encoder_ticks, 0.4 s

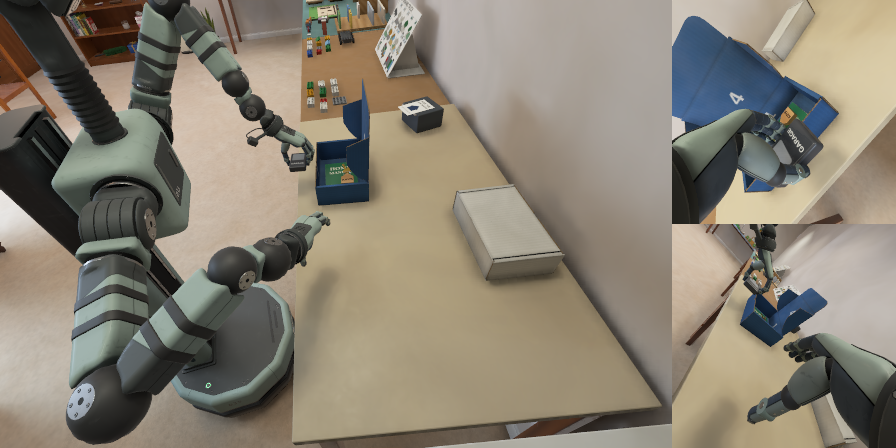R joints 170 100 25 130 51 -15 -98, 403 -232 922, 20 28 -94, 55 76 34, 81, tips 13 -11 103, 18 89 104, 3 89 105, -10 90 102. L joints 153 11 20 135 13 16 -11, 436 122 891, 1 0 -100, -95 30 -1, 44, tips 13 -10 104, 18 -66 105, 4 -67 105, -10 -67 102. Torso joints 638. Base. Camera 381 -709 1462, 12 68 -72, 96 -26 -9
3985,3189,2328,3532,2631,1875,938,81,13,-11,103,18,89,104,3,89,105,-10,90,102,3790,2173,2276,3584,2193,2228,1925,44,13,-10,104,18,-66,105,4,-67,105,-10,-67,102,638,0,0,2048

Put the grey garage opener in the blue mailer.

3984,3191,2329,3530,2632,1873,935,81,13,-11,103,18,89,104,3,89,105,-10,90,102,3790,2170,2278,3582,2194,2227,1928,30,13,-36,99,18,-51,102,4,-57,103,-10,-64,102,638,-1,15,2090
